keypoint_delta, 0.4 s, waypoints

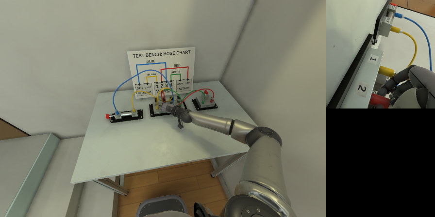R 12 535 505, -7 52 85, -97 -22 6, 1, tips 9 29 89, 15 48 92, 5 37 53, -8 37 48. Base. Camera 580, 0 74 67, 100 0 0

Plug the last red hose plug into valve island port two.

R495498501505501499513505499t508521486i505478483m500500500r500499500 B500500500
